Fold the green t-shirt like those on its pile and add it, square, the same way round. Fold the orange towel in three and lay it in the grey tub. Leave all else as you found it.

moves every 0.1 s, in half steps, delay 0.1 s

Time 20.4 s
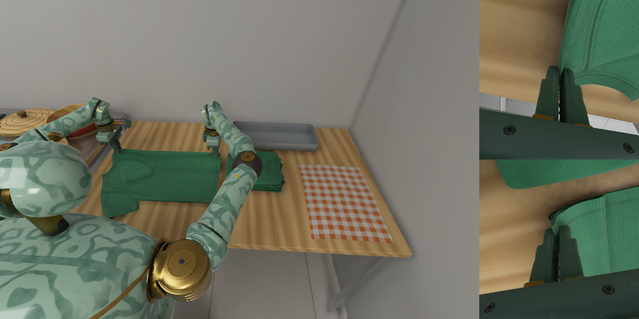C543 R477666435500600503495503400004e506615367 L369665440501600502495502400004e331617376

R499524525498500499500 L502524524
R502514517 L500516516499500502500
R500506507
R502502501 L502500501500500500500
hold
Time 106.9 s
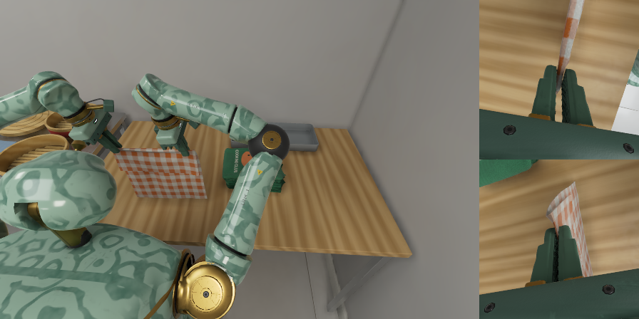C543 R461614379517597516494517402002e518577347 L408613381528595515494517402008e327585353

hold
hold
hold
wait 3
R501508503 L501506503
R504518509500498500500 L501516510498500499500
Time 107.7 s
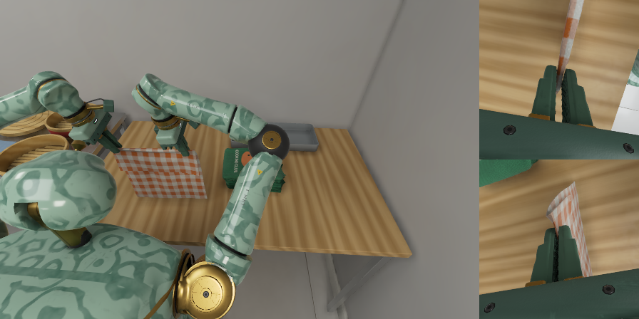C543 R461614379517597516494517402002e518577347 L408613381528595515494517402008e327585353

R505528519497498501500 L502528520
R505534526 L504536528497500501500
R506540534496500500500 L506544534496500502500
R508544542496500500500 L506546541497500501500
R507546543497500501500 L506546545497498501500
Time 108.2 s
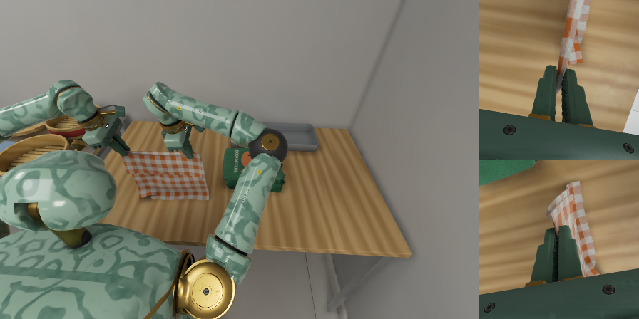C543 R463623387517598513494514401002e519583350 L409623389528595512493514401008e328590357

R506546545497500501500 L505546547497500501500
R508544546 L506544545497500501500
R508542546498500499500 L505542547498500499500
R508542546497500501500 L505542547498500499500
R507544548 L505544547
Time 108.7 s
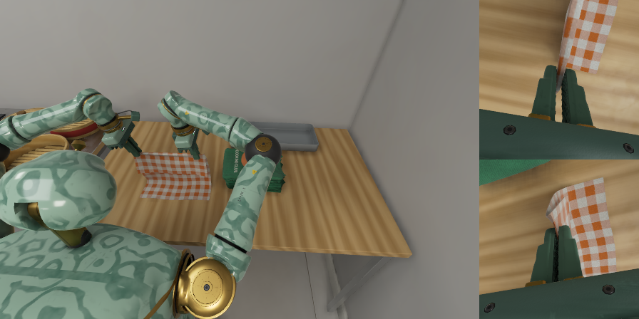C543 R464636400517598509494511401002e517591355 L411635402528596508494511401008e333596363

R507544548498500499500 L505544547499500502500
R507542548498500499500 L505544547497500501500
R507542548 L505544547
R508542546499498502500 L504542549500498500500
R506542545 L504542549
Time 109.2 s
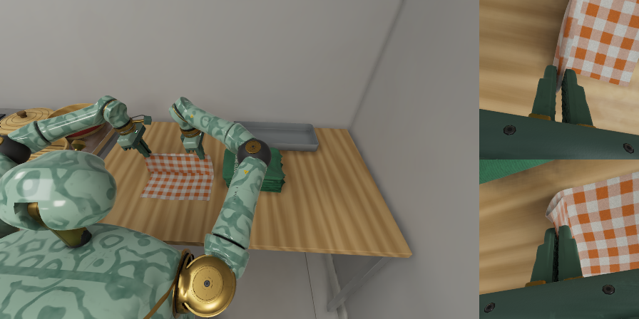C543 R466649413516598507494508401002e512598360 L413648415528596506494508401008e339603368

R507542548500500500500 L505544547499500502500
R507544548 L505544547
R507544548500500500500 L503544546
R506544545 L502544545
R505544542 L502544545
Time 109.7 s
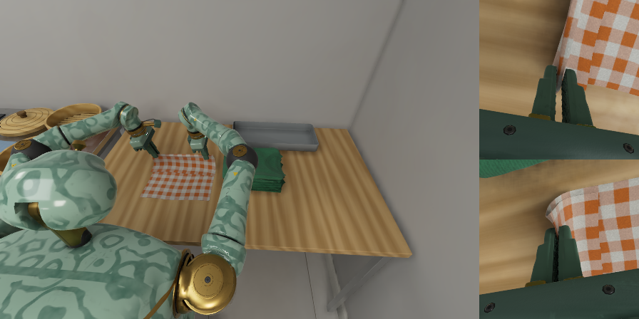C543 R468662426516599505494506400002e504607365 L415661428528596504494506400008e349610372

R505542540 L502540540
R505536535 L501536533
R504526525 L500526523
R502516517 L500516516
R502506508 L499506509
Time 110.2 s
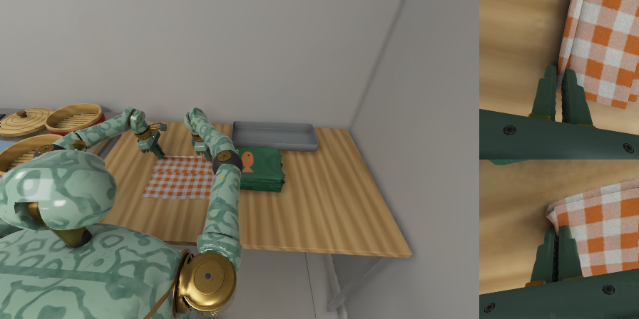C543 R469672435516599506494507400002e493615367 L416671438528596504494506400008e359617375

L499500502
hold
hold
R501498505503500499520 L499498506502500501514
R502498513504500500530 L499496513504500500524
R502496517505500499500 L502494517507500500500
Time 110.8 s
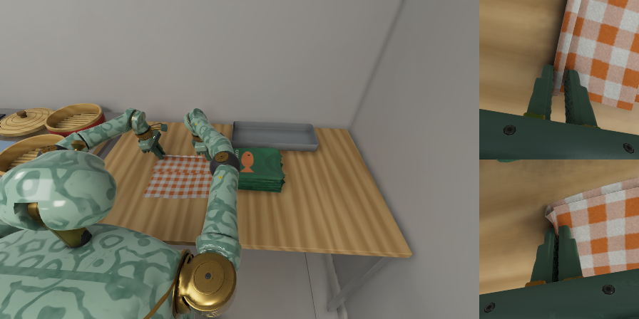C543 R469673437516598507494508400013e491616367 L415672439528596505494507400022e361618375

R500492521508500498500 L502494520509500501500
R500490521510500499500 L502490520510500499500
R501484519509500501500 L503484518508500498500
R500464512 L500464512505500499500
R500448500 L499448502502500501503
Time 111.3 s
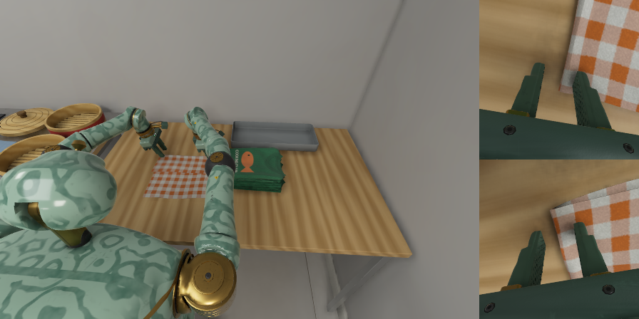C543 R469671442517598513494515401032e487616367 L416670445529595512494514401032e363617375

R500464496 L500462496
R501488498
R500500500 L500500500
hold
hold
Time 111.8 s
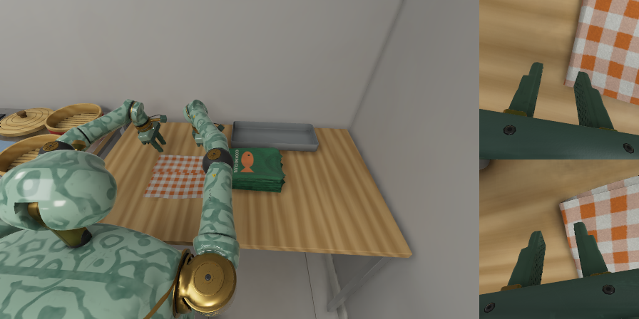C543 R469665443516598514494515401032e486612367 L416664445528595513494515401035e364614375

hold
hold
R502476473500500504500 L500476472498498503497
R502452445497498510500e594468490 L498454443496498507500
R505450429495498513500e594472486 L496452431495498509500
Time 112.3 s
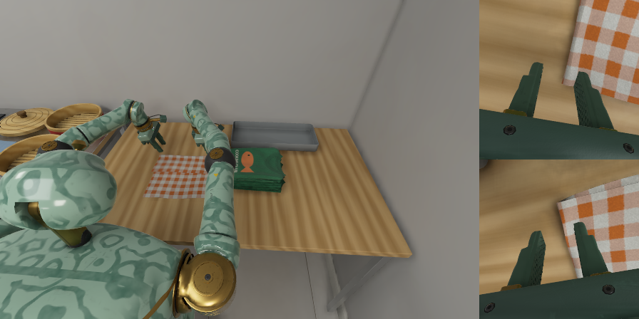C543 R469663441515598514494515401032e491611367 L416662443527595512494514401035e362612375

R500466428493498512500e581482480 L495468430492498509500
R501484431492498509500 L495486432492498509500
R503494428495500509500 L497496429495500509500
R503500423496500507500 L497500426496500507500
R502502422496500507500 L496500424496500507500
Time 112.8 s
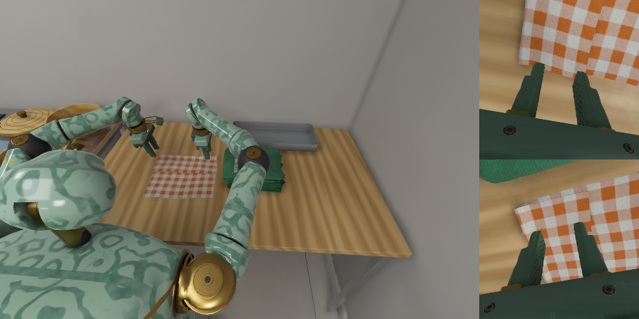C543 R470655422506599510494510401032e514606362 L415654424518598509495510401032e350604371

R501502424494500506500 L496502424495500509500
R503504423494500506497 L496506424495500509500
R503508420496500507500 L498508420496500507500
R502512418496500507500 L496510419496500507500
R501512424494500506500 L497510426496500507500
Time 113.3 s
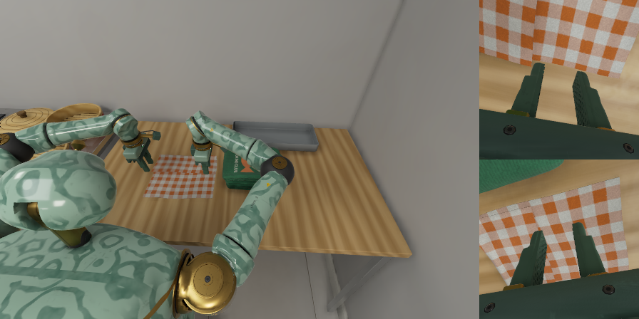C543 R471656401500600507494507400029e529609355 L414656404511599506494507400032e342601368

R501512436495500504500 L498510436494500506500
R502510450495500504500 L499510451495500504500
R500508465 L499506467498500503500
R499504481 L499502481
hold
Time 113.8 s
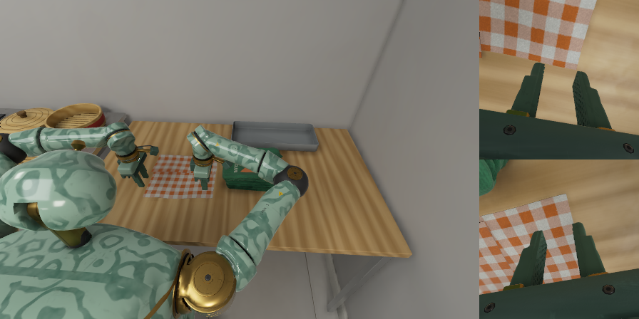C543 R471659386495600504494504400029e537612350 L413659388506600504494504400032e339601367

hold
hold
R501512503 L501514498
R500528507 L502528497497500501500
R501542510499500502500e500532504 L503542495
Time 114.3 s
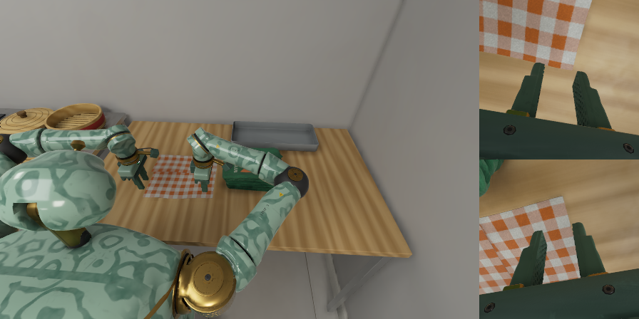C543 R471662386495600504494503400029e537613349 L413661387506600503494503400032e339602367

R503548511497500501500 L505548496
R503546506 L502546497
R502538501 L501538498498500499500
R501528498 L501526498
R500518500 L501516498
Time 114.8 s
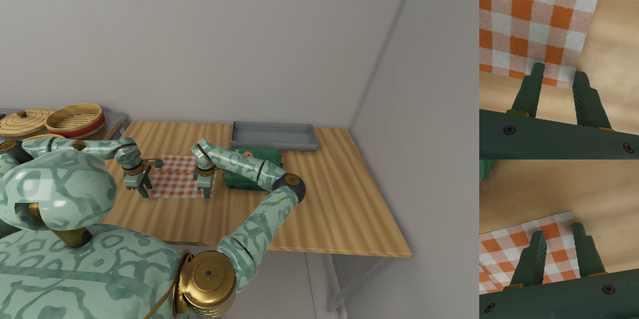C543 R472674387495600502494502400029e537621350 L414673387506600501494501400032e340609369

R498508499
L498504499500500500497
hold
L500504500
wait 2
R499506502499500502493 L500504504502502501493
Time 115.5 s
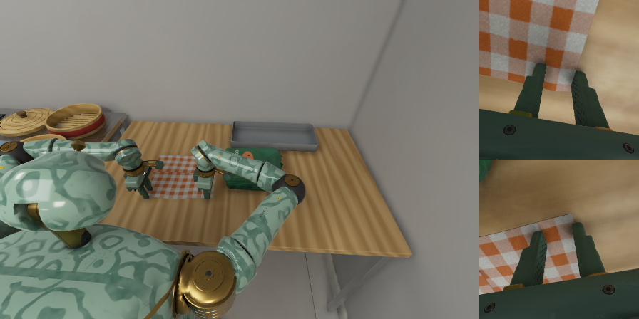C543 R471675387495600502494502400029e537622350 L414674387506600501494501400029e340610370

R500506504499500502490 L499504506502502501490
R500506507 L500504507500500500494
R499506509502500501490 L500504507500498500490
R501506510502500501490 L499504509
R502506508500500500495 L499504509500500500495
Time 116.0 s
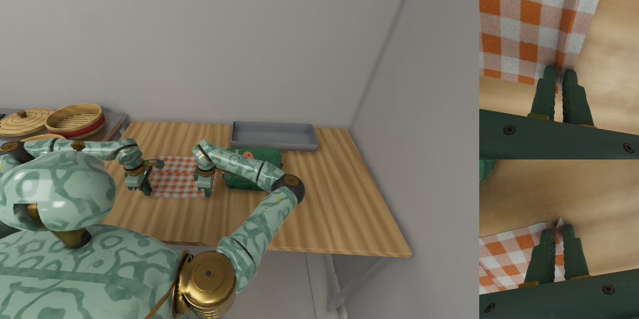C543 R471675389495600502494501400010e537622351 L414674388505600501494502400009e341610370

R502506508500500500495 L499504509500500500495
R500506507 L499504509
R500506507
hold
hold
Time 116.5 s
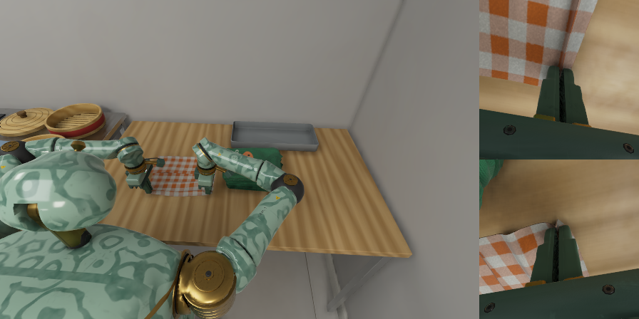C543 R472675390495600502494501400003e536622351 L414674390505600501494502400003e341610370

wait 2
R500496500 L499496502
R501486503 L498486503
R500472504 L499472506498500499500
R499462506 L500464507
R500458516498500499500 L500460516497500501500
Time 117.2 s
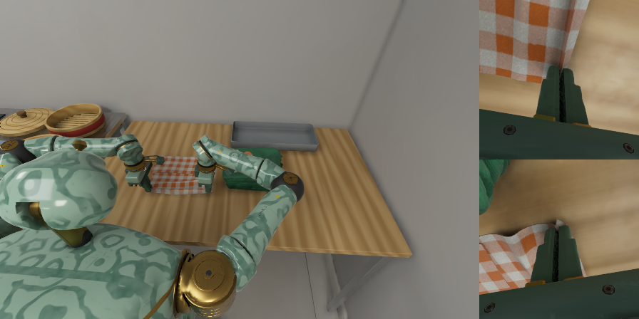C543 R472672391494600502494501400002e536620351 L414671391506600501494501400003e341608370

R500458523 L499458525
R501460533498500499500 L500460532
R500464539 L501464538497500501500
R501468547497500501500 L501468547
R501474549 L500476551
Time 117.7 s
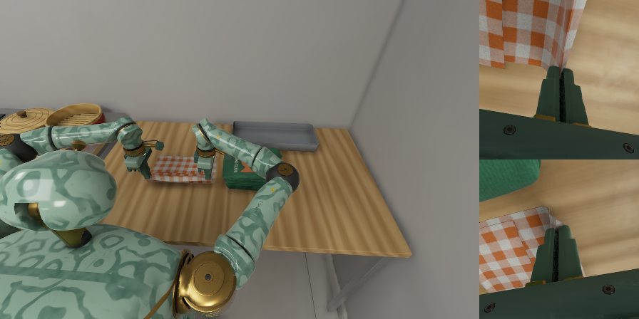C543 R472661399495600500494500400002e531613354 L414660398505600498494498400003e345602370

R500480551 L499482553499500502500
R500488556500500500500 L499488553497500501500
R501496558 L500496556
R502502557500500500500 L499502557499500502500
R501508554 L500508556499500502500
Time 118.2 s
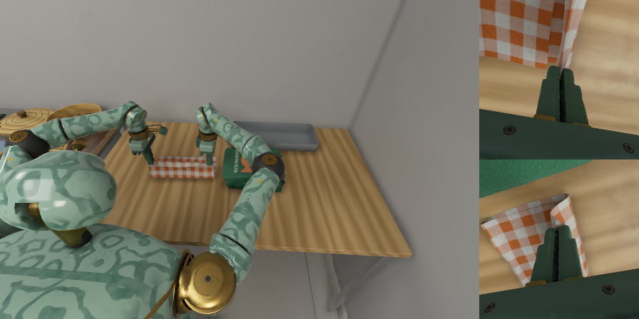C543 R472657414494600498494498400002e521609359 L414656413505600495494496400003e354601371

R500516551498500499500 L500516551
R500524548 L499524546500500500500
R500530544 L499528541497500501500
R502536536500500500500 L499532534
R502538529 L500536528
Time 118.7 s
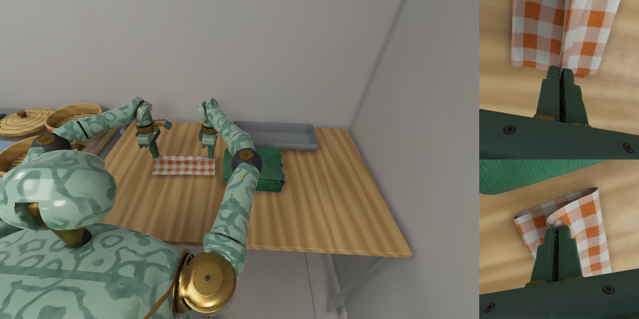C543 R472662428494600496494496400002e506611365 L414661427505600492494493400003e367606374

R501536519 L499536518499500502500
R500534512 L498534511
R501526505498500499500 L501524505
R500518500 L499516502500502500500
R498508499 L498508499
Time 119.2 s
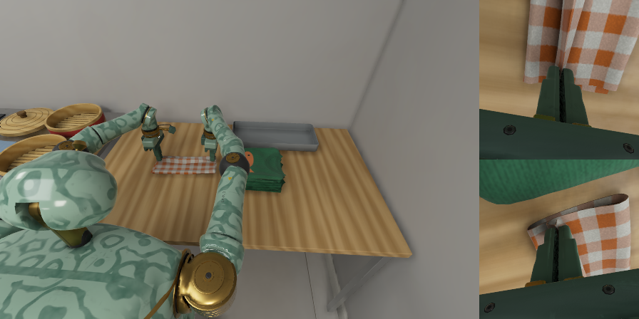C543 R472672434494600495494495400002e498617367 L415670432505599491494491401003e375613375

hold
hold
hold
R501496498500500500532 L500496500500498500531
R502494501503500499530 L499494502500498500529
R502498508507500500500 L499498509504500500500
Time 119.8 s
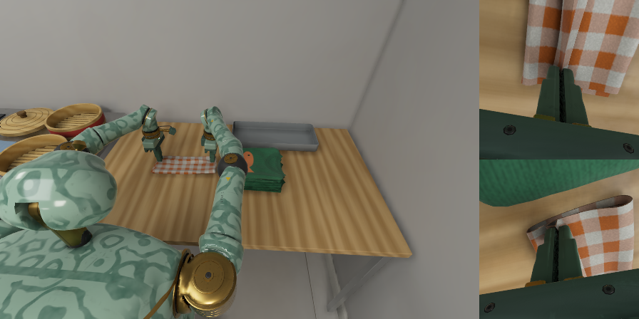C543 R472673434494600495494494400004e497617367 L415671432505599491494491401005e375613375

R502502517512500500500 L502502517512500500500
R501502526514500499500 L503502527517500498500
R500498532517500498497 L502498532519500499497
R499494537522500499500 L503494534520500498500
R502488536522500499505 L502488536520500498505
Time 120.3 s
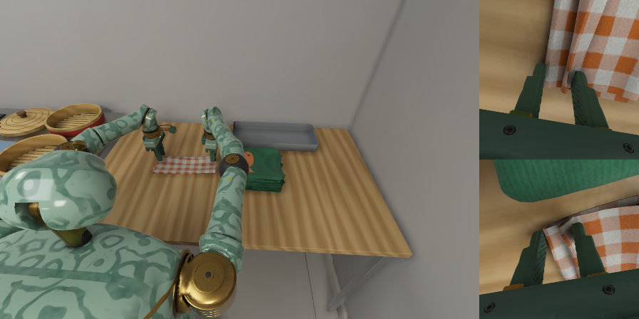C543 R473673439495600506494506400029e498618367 L415672438505600502494502400029e375614375

R503470527516500500500 L500470528517500498500
R500454516512500500500 L502456517512500500500
R500466507 L501466505507500500500
R502488501
hold
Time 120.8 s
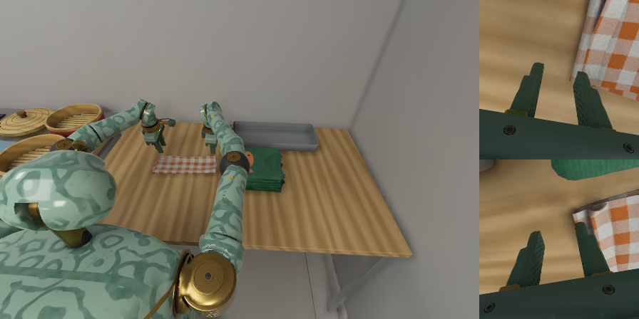C543 R473666446496598519494519402034e498615367 L415665445506599515495516401034e374611374

hold
hold
hold
hold
R501484491500516504500 L497484494499484497503
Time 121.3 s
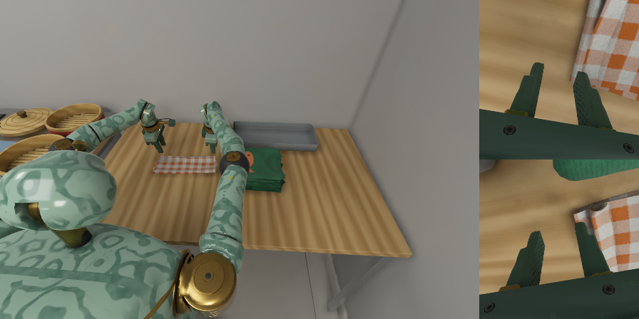C543 R473666446496598519494519402034e498615367 L415665445506599515495516401034e374610374

R501466482499532506503 L495470485497470494504
R501462478498536508500 L494464483498466492500
R500466479497534510503 L496470484498464492500
R501474482495534509500 L496478486497464494500
R501482482496536507500 L497484485497464494503
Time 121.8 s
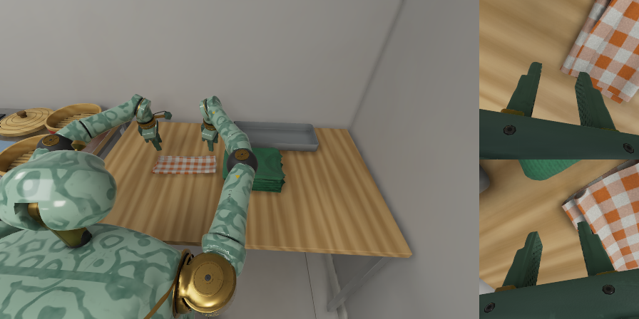C543 R473658442495598518465515408039e504611365 L414658441508599515524513404038e368606374

R499488481498536508500e521504496 L496490484497464494500
R501494482498534508500 L497496485497466494500
R503500483496534507500 L496498486497466494500
R500502484496536507503 L497500485497464494500
R500500484496536507500 L497498485497464494500
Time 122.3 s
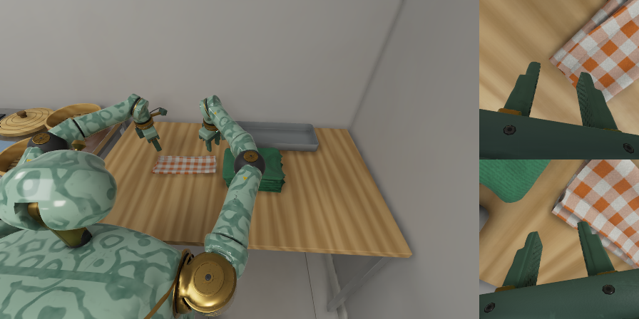C543 R474656438494598517435509425039e509611364 L413656438508599515556508417041e363604373

R500498484497536505500 L497498485497464494503
R502498485497536505500 L499500486497464494500
R502500485496534507500 L498500487496464495500
R500500484496534507500 L498500487496464495500
R500500484496536507503 L499500486497466494500
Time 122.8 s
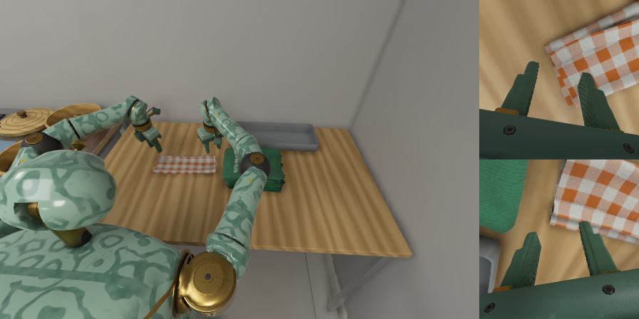C543 R474657434494599516413502451042e513612363 L413657434508599514581502442044e359604373

R502500485496536507500 L497500485497466494500
R501502487497536505500 L496502486497464494500
R501504487497536505500 L499502486497464494500
R501502487496534507500 L498502487496464495503
R500502488497532505500 L500502488496468495500
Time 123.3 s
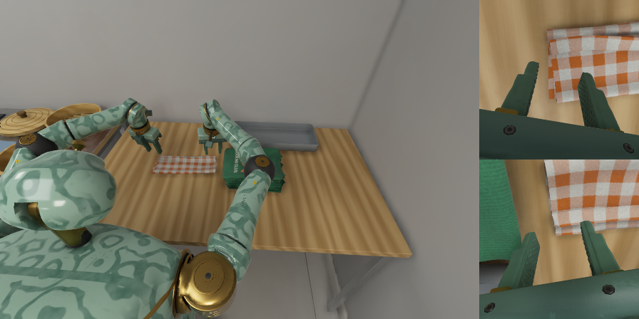C543 R474658430494599515401496485045e517614362 L412657431508599514596496473044e355605373

R499502490497528505500 L500502488498474496500
R498502492500520504500 L500500493498480496500
R501500494499514502500 L499500495499486497500
R502500497
L499500497500498500500
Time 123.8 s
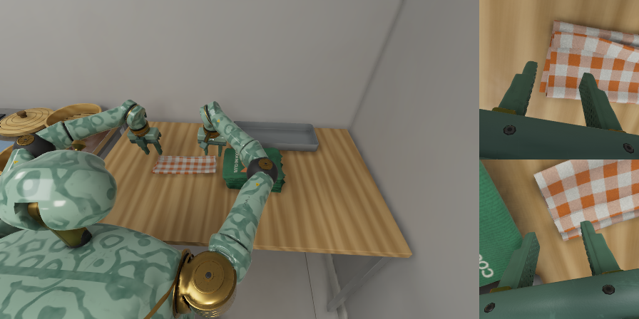C543 R474658428493599514400492505045e519616361 L412658429509599514599492493047e353605372

hold
hold
R493500489498500499503 L508498491497500501500
R483502478497500498506 L517500480496500502505
R473506470495500497500 L525504466495500504500
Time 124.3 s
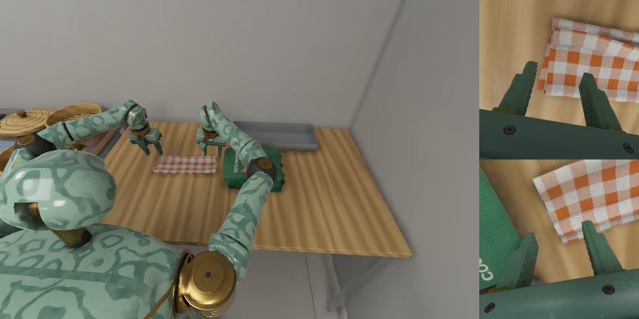C543 R473659427494599513400493505051e518616361 L413658427508599512600493494047e354605372

R467510465492500498505 L529508459493500505508
R467518465489500496500 L530516457490500506500
R469524466487500495503 L528522461489500507504
R477530472487500495500 L521528468489500507500
R489532484490500494500 L514530480490500506500
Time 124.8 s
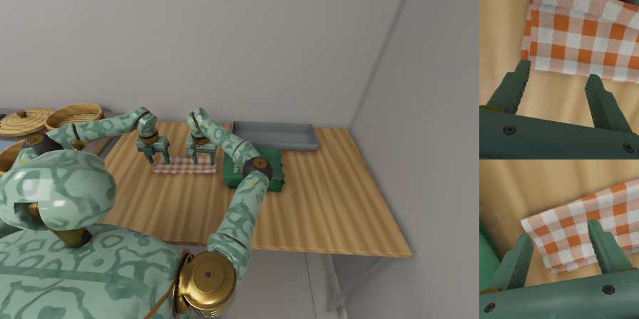C543 R465664418498600504400498506059e515617362 L421663417502600504600498494060e359605373

R495534493e491524504 L505534491
R499534497 L499536497497500501500
R501528498 L499530497
R500518500 L501518498
R500496500 L500496500
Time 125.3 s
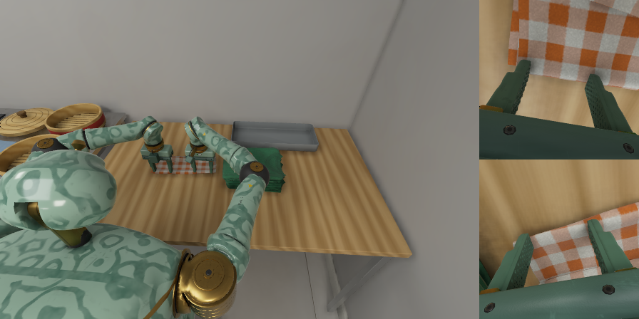C543 R464673416500600500400500506059e513622363 L422672415500600499600500494060e362610374

R500478504 L499478506
R502478517496500500500 L501478522497500501500
R501490531493500500500 L503490539493500500500
R502508536493500500500 L502508548493500500500
R503518534495500501500 L501518542
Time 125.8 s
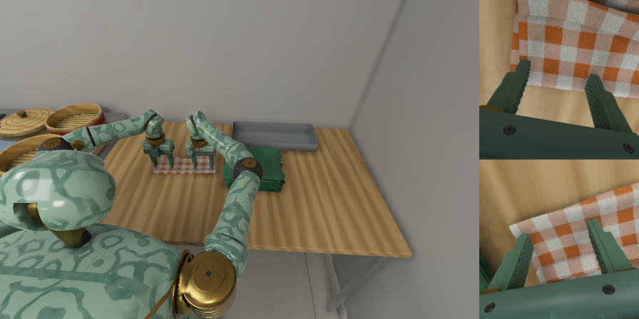C543 R464670421500600496400500506059e509619365 L422669422500600496600500494060e367609374

R502516529 L501516531
R500510523 L500508523
R500504523 L500504523
R502500524 L501500526
R502496524507500500500 L501498526506500501500
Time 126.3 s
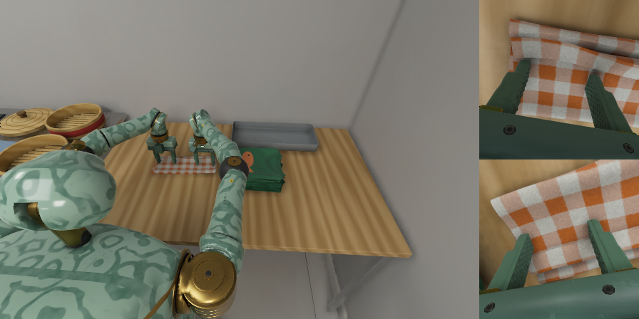C543 R465674429499600494400500506059e498620367 L422673430500600495600500494060e379614374

R501496526513500498500 L502496524512500500500
R499494525514500499500 L502494524514500499500
R499494525514500499500 L501494526514500499500
R503494527514500499500 L503494527514500499500
R503494527514500499500 L504494525514500499500
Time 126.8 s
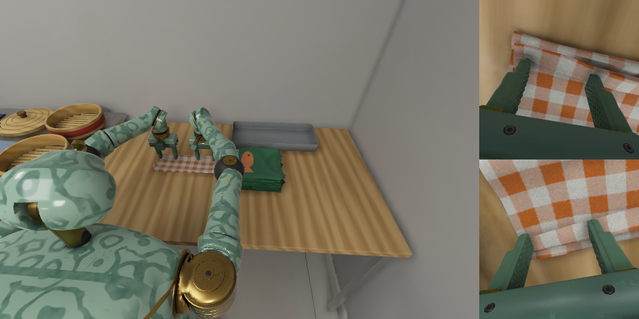C543 R465673437500600505400500506059e494620367 L423672437500600505600500494060e383615373

R502492529514500499500 L501492526514500499500
R503492527514500499500 L501492526514500499500
R500492523513500498500 L501492522512500500500
R501490519510500499500 L502490517509500501500
R498474511 L501474510
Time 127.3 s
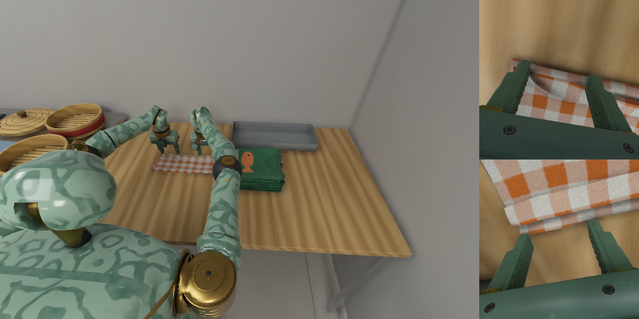C543 R465671444501598517400500506059e493620367 L424670444501599517600500494060e385615373

R499460502 L501460503503500499500
R501468498 L501468498
L499488497
hold
hold
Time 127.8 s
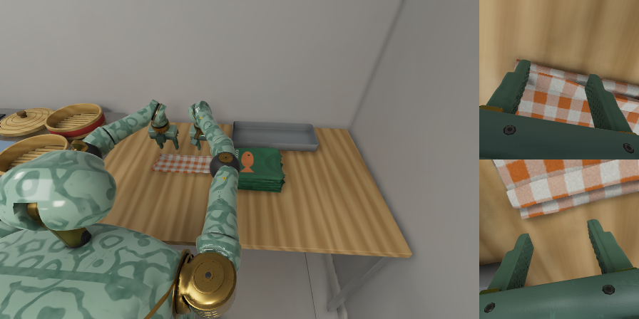C543 R465666445501598519400500506059e491617367 L424665445501598519600500494060e386612373

R500496496500506500500 L497498498500496500500
R504498493499512502496 L496498495499488497495
R505500491498518503500 L492498493498480496500
R506498490497526505491 L492498490498476496495
R508498486499532506500 L493500489496470495500
